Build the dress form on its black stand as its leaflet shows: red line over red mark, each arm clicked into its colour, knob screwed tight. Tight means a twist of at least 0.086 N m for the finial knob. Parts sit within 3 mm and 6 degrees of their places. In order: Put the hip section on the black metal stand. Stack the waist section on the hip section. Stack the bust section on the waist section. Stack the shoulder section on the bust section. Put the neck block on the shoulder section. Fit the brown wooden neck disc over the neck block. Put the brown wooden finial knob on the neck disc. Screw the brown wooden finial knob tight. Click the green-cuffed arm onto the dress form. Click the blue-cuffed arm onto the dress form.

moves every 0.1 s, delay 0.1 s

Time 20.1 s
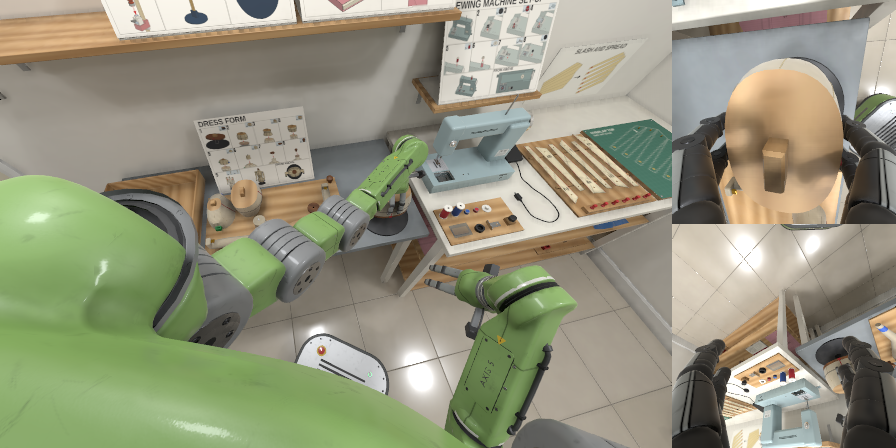C559 R576642291515593535408500540126t518426647i518574647m482574647r482426647e545625208 L550677387499598517516517403116t519566647i518434647m482434647r482567647e503610316

Li500498500m500498500
hold
hold
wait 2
L499488499
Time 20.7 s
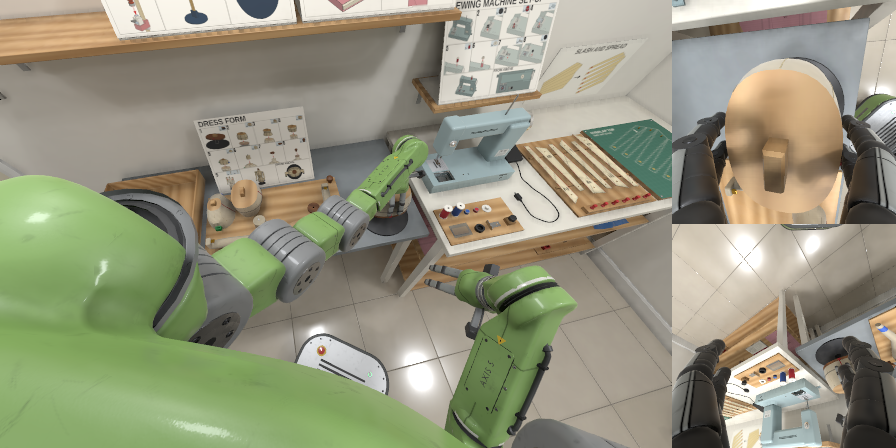C559 R576642291515593535408500540126t518426647i518574647m482574647r482426647e545625208 L550677387499598518516518403125t519571647i518429647m482429647r482570647e503610316

L498475499t500498500i500502500m500503500r500497500
L496464498t500492500i500508500m500508500r500492500
L491462496501499499500t500489500i500511500m500512500r500488500
L474475491502499495500t500490500i500510500r500495500
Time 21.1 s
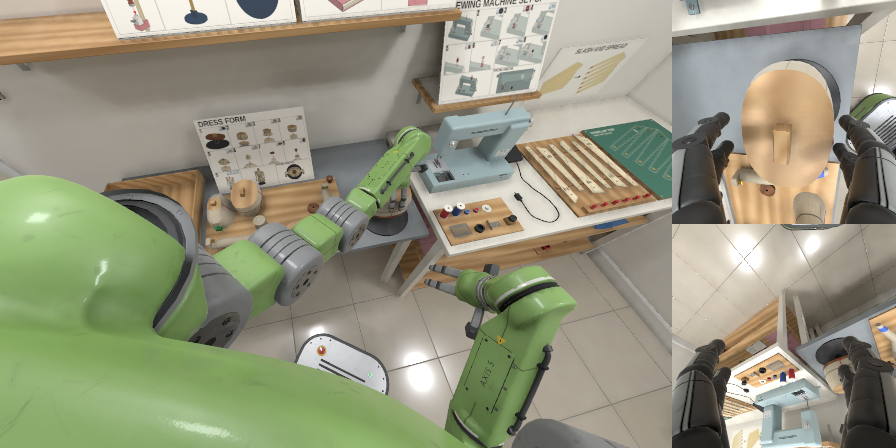C559 R576642291515593535408500540126t518426647i518574647m482574647r482426647e545625208 L550667387499598518516518403120t519568647i518432647m482433647r482567647e502610315

L456492484504499491500i500504500m500504500r500496500
L447503480504499491500t500501500i500502500m500502500r500497500
L445506480502499494500t500497501i500514501m500514501r500483501
L446509480500498497500t500501500i500501500m500501500r500498500
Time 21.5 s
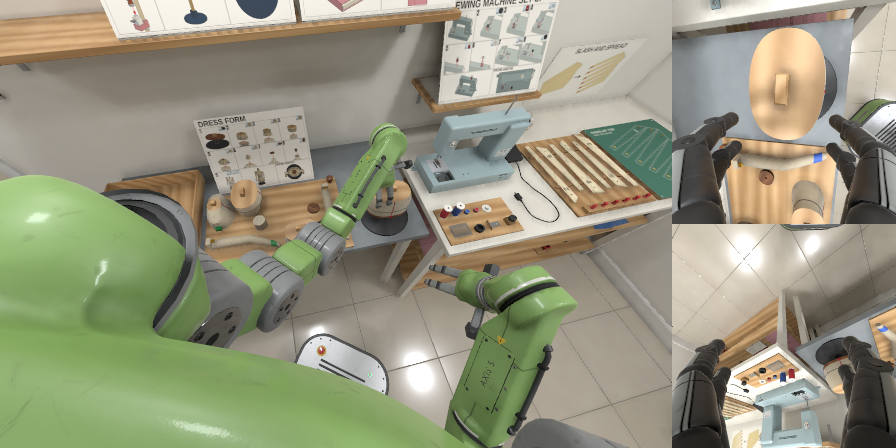C559 R576642291514593535408500540126t518426647i518574647m482574647r482426647e545625208 L535661382510597524519522404102t519559647i518441647m482441647r482560647e488625305

L448509481499498498500t500497500i500505500m500506500r500495500
L449509481499498499500t500500499i500494499m500494499r500507499
L448509481498498500500
L447509481498498501500
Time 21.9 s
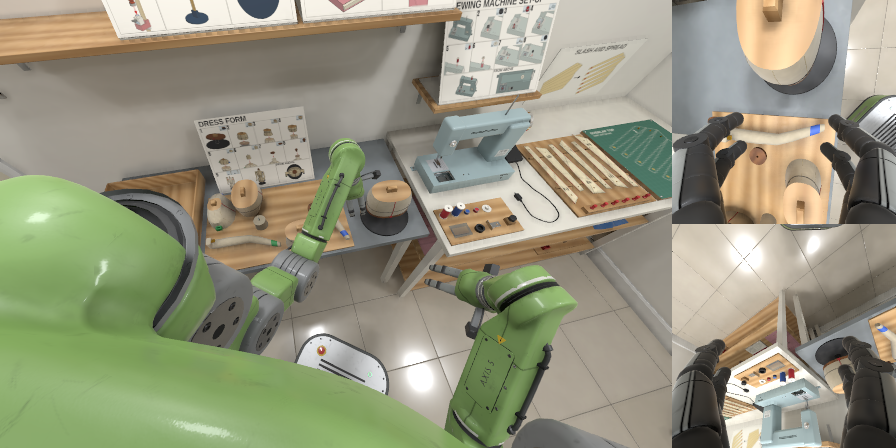C559 R576642291515593535408500540126t518426647i518574647m482574647r482426647e546625208 L513665374513596525522521405095t519557647i518446647m482447647r482553647e474634293

L447508481498498500500
L448508480497498499500
L448509480495498499500m500499500
L448509481492499497500
